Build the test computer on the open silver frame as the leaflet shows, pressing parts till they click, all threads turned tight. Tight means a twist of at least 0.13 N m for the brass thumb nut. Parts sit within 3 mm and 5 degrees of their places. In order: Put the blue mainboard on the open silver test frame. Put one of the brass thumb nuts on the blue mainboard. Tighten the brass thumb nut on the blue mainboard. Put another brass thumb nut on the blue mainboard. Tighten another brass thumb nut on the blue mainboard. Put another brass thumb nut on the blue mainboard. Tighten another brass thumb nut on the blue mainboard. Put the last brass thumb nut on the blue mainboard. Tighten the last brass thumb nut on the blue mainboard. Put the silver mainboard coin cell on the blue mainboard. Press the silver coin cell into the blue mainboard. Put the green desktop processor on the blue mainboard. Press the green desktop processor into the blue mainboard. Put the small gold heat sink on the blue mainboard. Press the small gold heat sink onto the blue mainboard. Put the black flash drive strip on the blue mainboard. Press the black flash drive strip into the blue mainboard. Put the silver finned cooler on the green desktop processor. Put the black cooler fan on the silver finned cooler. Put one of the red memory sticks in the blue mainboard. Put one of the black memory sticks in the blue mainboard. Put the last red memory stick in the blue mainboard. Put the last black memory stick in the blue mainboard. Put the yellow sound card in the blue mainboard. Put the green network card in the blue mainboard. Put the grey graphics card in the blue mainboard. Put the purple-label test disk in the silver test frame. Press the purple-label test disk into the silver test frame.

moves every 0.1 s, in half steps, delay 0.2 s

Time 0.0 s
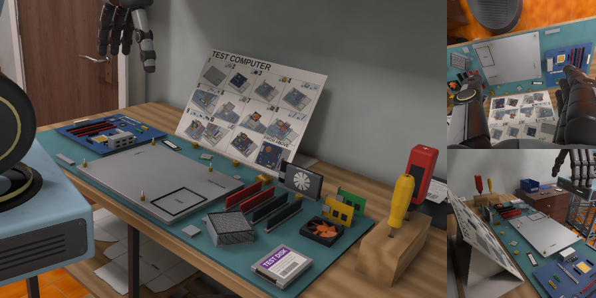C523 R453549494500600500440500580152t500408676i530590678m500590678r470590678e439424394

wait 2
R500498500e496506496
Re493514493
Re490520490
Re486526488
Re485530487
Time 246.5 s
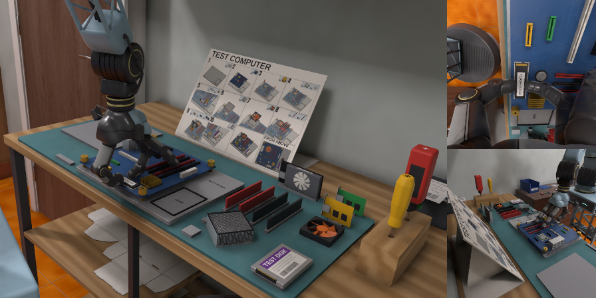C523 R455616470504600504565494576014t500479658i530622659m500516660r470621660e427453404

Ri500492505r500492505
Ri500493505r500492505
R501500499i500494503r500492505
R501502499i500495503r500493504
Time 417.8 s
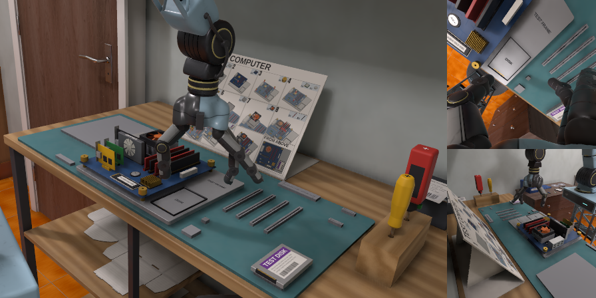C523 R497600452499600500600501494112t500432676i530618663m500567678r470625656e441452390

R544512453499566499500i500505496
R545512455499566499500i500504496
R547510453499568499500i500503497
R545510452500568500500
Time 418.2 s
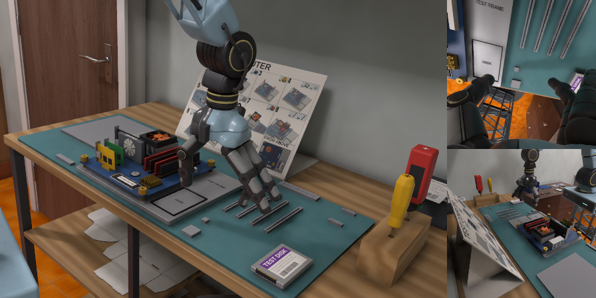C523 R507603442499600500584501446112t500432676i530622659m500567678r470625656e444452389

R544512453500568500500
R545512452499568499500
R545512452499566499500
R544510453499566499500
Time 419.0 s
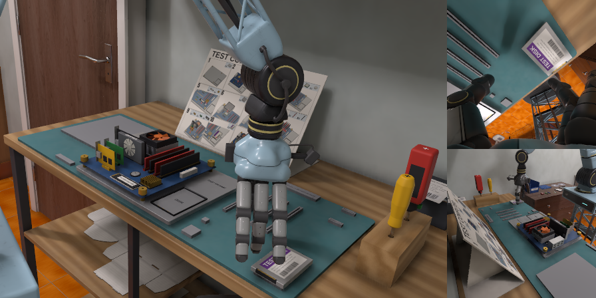C523 R526608421500600500496500400112t500432676i530625657m500567678r470625656e451455391

R539510457497560500500
R533508466500550500500
R526508472500540500500
R517504481499526499500
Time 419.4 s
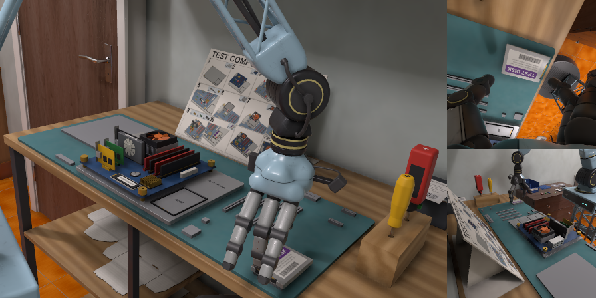C523 R535610412499600500451500413112t500432676i530625657m500567678r470625656e457458394

R510502490499514499500
R504502496500506500500
R500500497500502500500
hold
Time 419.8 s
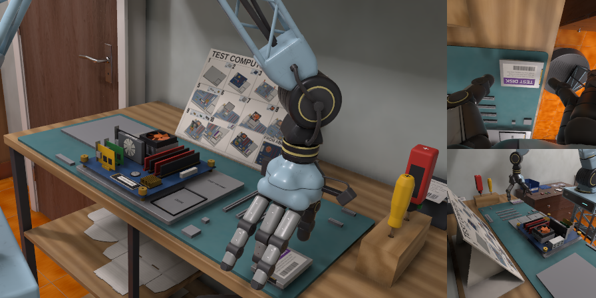C523 R539611408500600500436500423112t500432676i530625657m500567678r470625656e459459395

R500500500
hold
R500508500
R499514501
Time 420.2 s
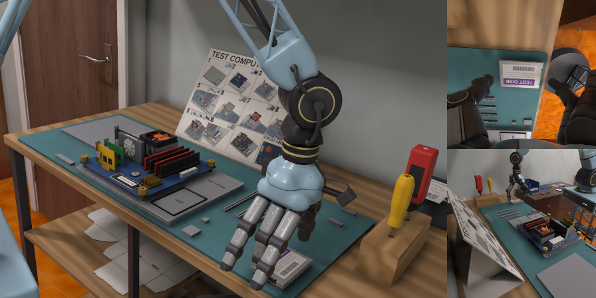C523 R539611408500600500436500423112t500432676i530625657m500567678r470625656e459459395

R499522501499500499500
R500526500e517508503
R500522500
R500516500
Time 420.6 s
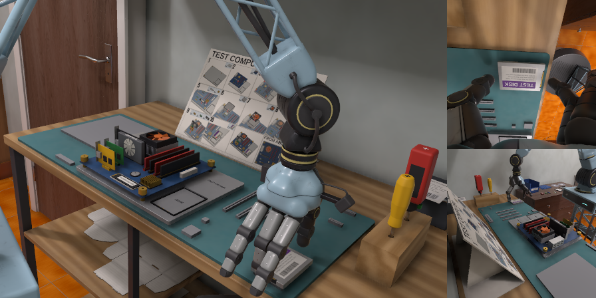C523 R539615408500600499436500423112t500432676i530625657m500567678r470625656e461460397

hold
hold
hold
hold
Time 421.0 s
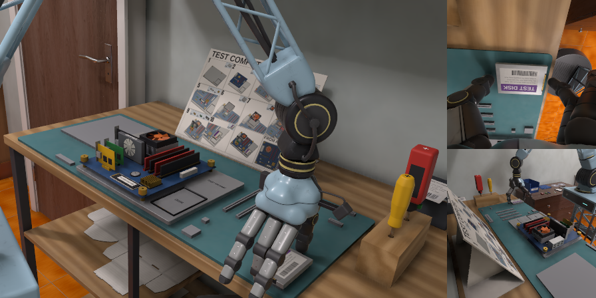C523 R539618408500600499436500423112t500432676i530625657m500567678r470625656e463461397

R500500500t500502500m500499500
Rt500505500m500495500
hold
Rm500495500
Rt500502500m500495500
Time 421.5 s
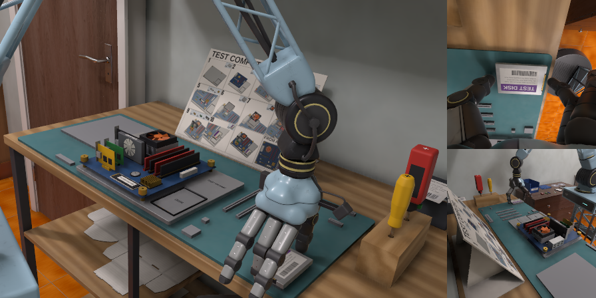C523 R539618408500600499436500423107t500434676i530625657m500564678r470625656e463461397

Rt500502500m500495500
Rt500503500m500495500
Rt500504500m500495500
Rt500499500m500499500
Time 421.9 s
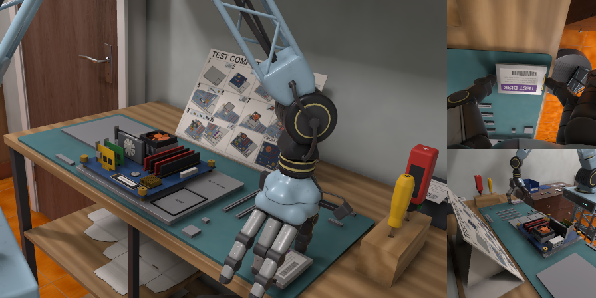C523 R539618408500600499436500423098t500437676i530625657m500558678r470625656e463461397

Rt500507501i500497503m500488500r500498502
Rt500515500i500493506m500476498r500495504
Rt500522500m500468496r500493506
Rt500521499i500492506r500492506
Rt500523499i500492506m500467495r500492506
Ri500492506r500492506
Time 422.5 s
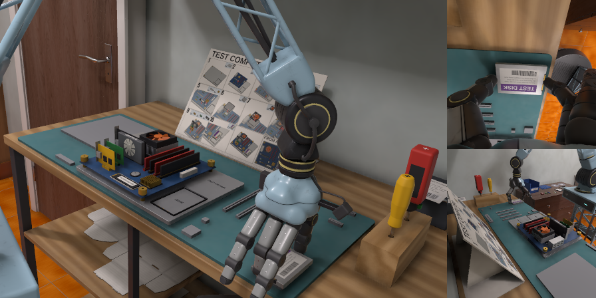C523 R539618408500600500436500423094t500438676i530619662m500556678r470621660e463461397

Ri500492505r500492505
Ri500492505r500492505
Ri500492505r500492505
Ri500492505r500492504
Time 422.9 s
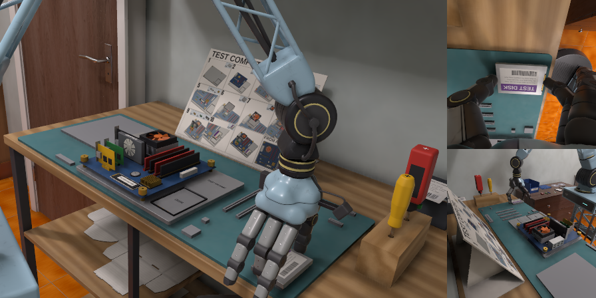C523 R539618408500600500436500423094t500439676i530610668m500556678r470611667e463461397

R500502500i500493504r500493504
Rr500493504
hold
Ri500498501r500495503
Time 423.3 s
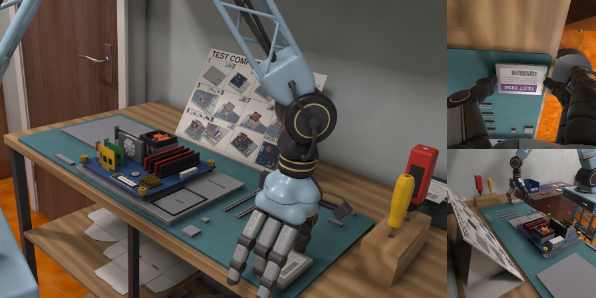C523 R539618408500600500436500423094t500439676i530601674m500556678r470602672e463461397

hold
hold
R500492500
R497480503
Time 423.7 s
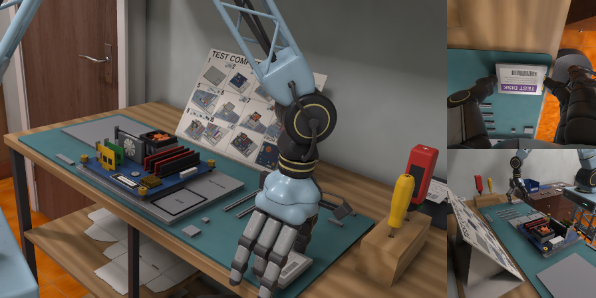C523 R539618408500600500436500423094t500439676i530598675m500556678r470596676e463461397

R487478512
R472484526
R452490545
R435494562
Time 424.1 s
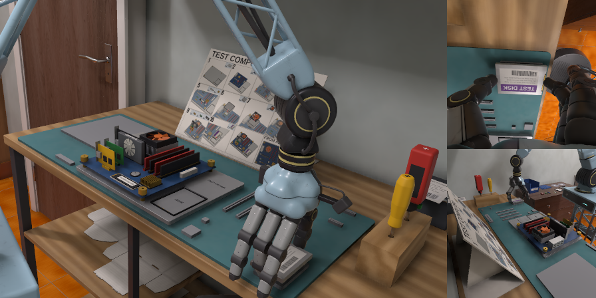C523 R537615409500600500436500423094t500439676i530598675m500556678r470595676e461460396

R423496573
R419496580
R414496578500500503500
R414496578
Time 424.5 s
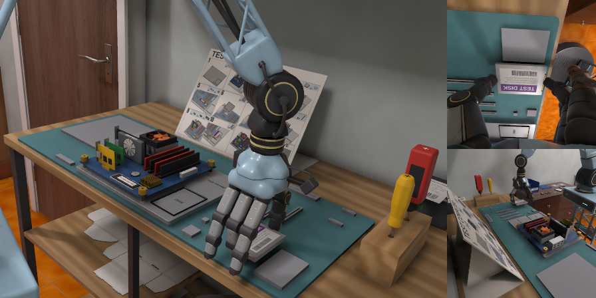C523 R525614422501600499436500423094t500439676i530598675m500556678r470595676e452457399

R416496580
R417496578
R422496574
R430496566
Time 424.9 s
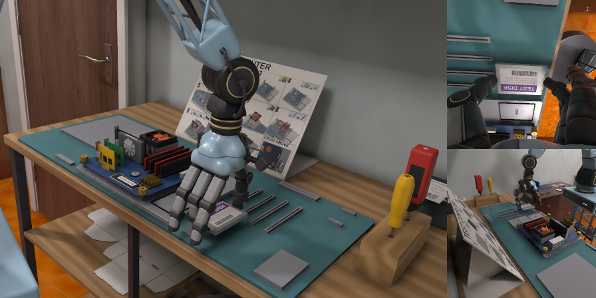C523 R507613439500600499436499423094t500439676i530598675m500556678r470595676e442455403

R443498554
R454498541e476500512
R468498527e478502512
R483498517e484502509
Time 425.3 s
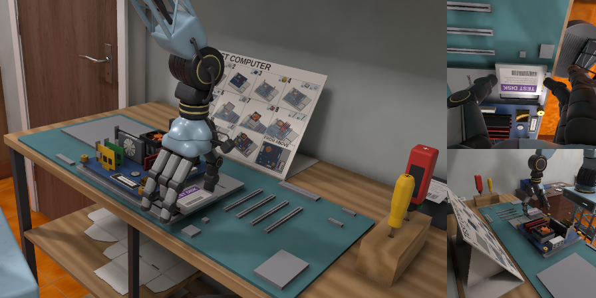C523 R492612453500600499436499424094t500439676i530598675m500556678r470595676e434455406

R493500507501500501500e493500504
R499500501
hold
hold
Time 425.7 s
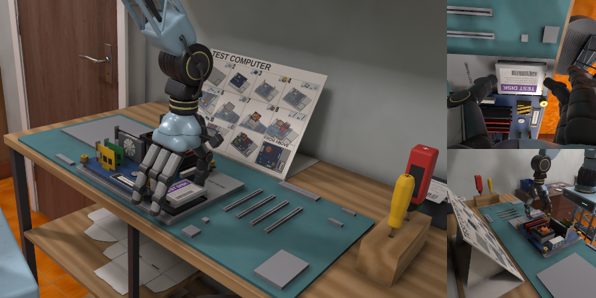C523 R487612458500600499436499423094t500439676i530598675m500556678r470595676e431455408

R499506499t500518499i500499500m500472497r500499500
R497512500t500515499m500476498e495504515
R497514500t500513500i500499500m500479499e491506520
R500512500t500512500i500498501m500482499
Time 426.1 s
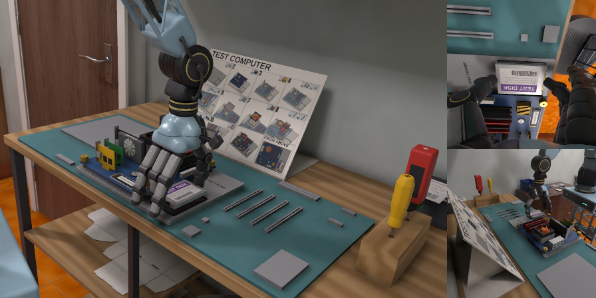C523 R487613457499600499436499423094t500439676i530597676m500556678r470594676e431455408

Rt500511500m500483499
Rt500510500m500484499
Rm500485499
Rt500509500m500486499
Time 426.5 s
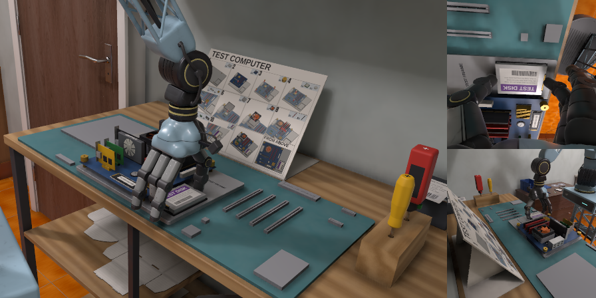C523 R487615458499600499436499423095t500438676i530595677m500556678r470594676e430456412

R500500500t500507500m500490500
Rt500502500m500496500
Rt500499500m500501500e488502508
R501498501
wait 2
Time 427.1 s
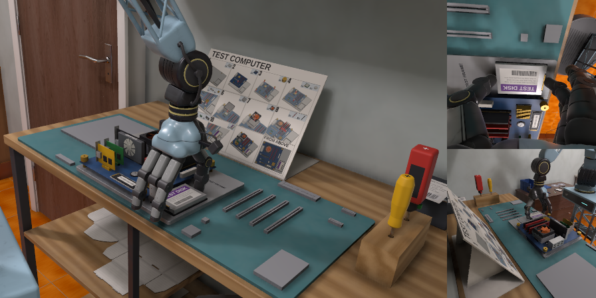C523 R487615458499600500436499423098t500437676i530595677m500558678r470594676e430457412

hold
hold
R500492500e486498502
R500486500e480496502
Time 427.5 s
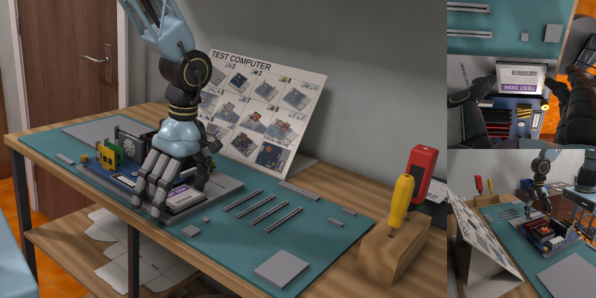C523 R487615458499600500436499423098t500437676i530595677m500558678r470594676e429457413

R499486501500500497500e483496500
R500492500t500496500i500514493m500503500r500514493e487498498
Rt500494500i500520488m500506500r500520489e492500500
R500498500t500494500i500521487m500507500r500520489
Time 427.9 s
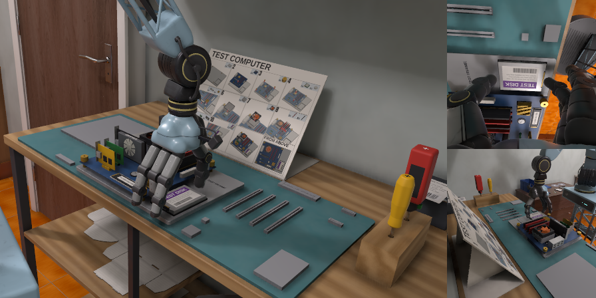C523 R487613458500600500436500423098t500437676i530595677m500558678r470594676e426456413

Ri500517488r500517488
Rt500493500i500512490m500498500r500513490
Rt500498500m500493500
Rt500503500i500504496m500489500
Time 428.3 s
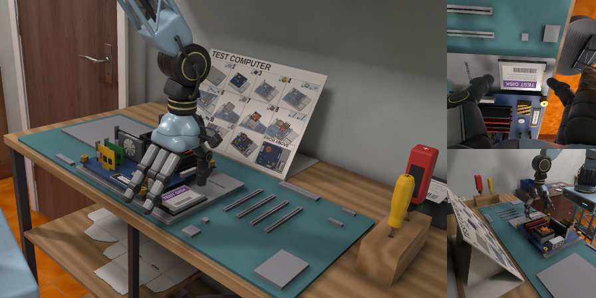C523 R487612458501600500436500423111t500430676i530620661m500564678r470619662e425456413

Rt500509500m500488500
Rt500511500m500488500
Rt500512500m500495500
Rt500510500m500495500
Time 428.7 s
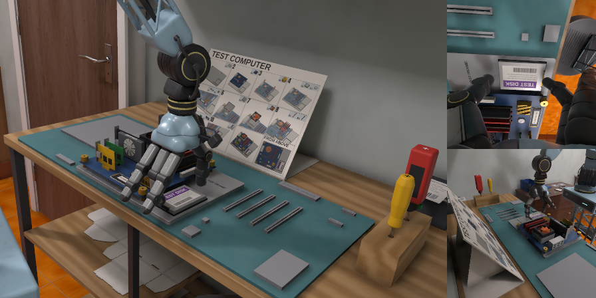C523 R487612458501600500436500423096t500433676i530620661m500552678r470624657e425456413

Rt500509500m500496500
Rt500509500
Rt500509500
Rt500499500m500498500
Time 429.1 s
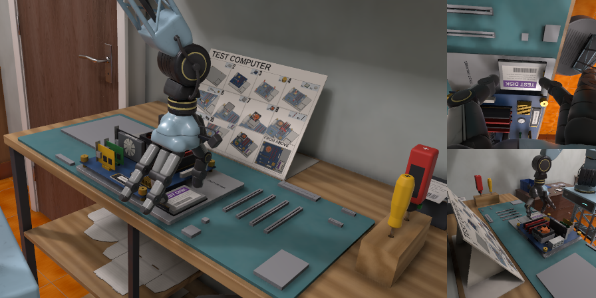C523 R487612458501600500436500423079t500444676i530620661m500546678r470625657e425456413

Rt500502499i500503497m500493499r500498501
Ri500505496m500500499r500500499
Rt500504500m500501500r500501499
Rt500501500
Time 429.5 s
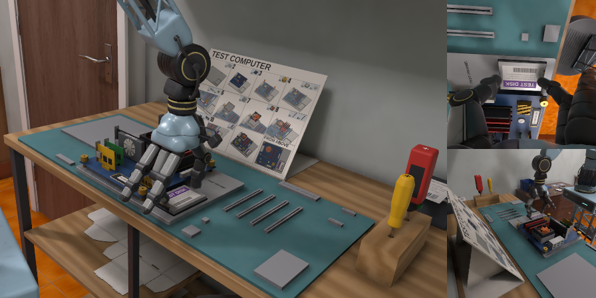C523 R487612458501600500436500423070t500448676i530619662m500542678r470623658e425456413

R500504500t500504500i500504496
R500508500m500501500
hold
R500504497i500504496
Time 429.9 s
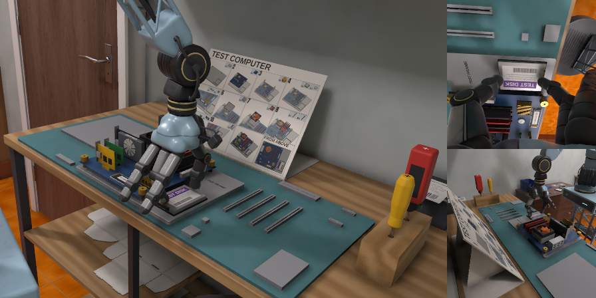C523 R487613458501600500436500423070t500451676i530622659m500544678r470625657e425456413

hold
R499504496t500502500m500501501
hold
hold
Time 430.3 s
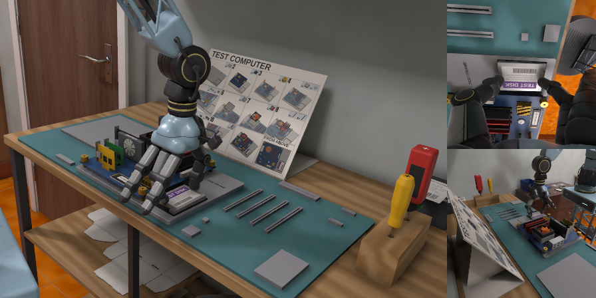C523 R487613458500600499436500423068t500452676i530622660m500544677r470625657e425456413

R499510499
R500516497m500503501
R501520499
R501524499m500504502
R499526499
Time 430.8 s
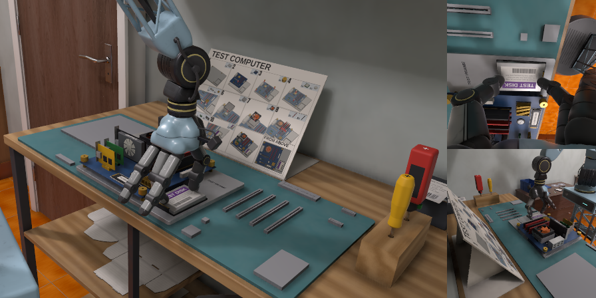C523 R486613458500600499436500424066t500453676i530622660m500543677r470625657e426457414

R500526497
R500526497m500504504
Rm500505504
Rt500501501m500505505
